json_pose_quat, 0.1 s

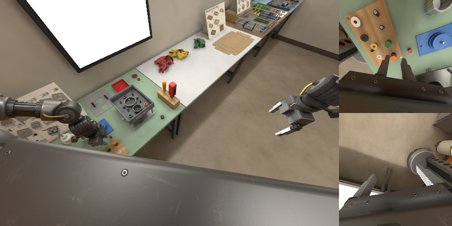R 419 -440 1128, 0 0 -100, -100 6 0, 110. L 270 423 924, 0 1 -100, 93 36 0, 31. Base. Camera 117 10 1591, 51 8 -86, 15 -99 0
{"right": {"position": [0.419, -0.440, 1.128], "rotation": [0.002, 0.684, -0.729, -0.001], "gripper": 0.110}, "left": {"position": [0.270, 0.423, 0.924], "rotation": [0.000, -0.565, -0.825, -0.003], "gripper": 0.031}, "base": [0.000, 0.000, 0.000]}

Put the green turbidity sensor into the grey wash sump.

{"left": {"position": [0.237, 0.432, 0.904], "rotation": [0.000, -0.619, -0.785, 0.001]}}
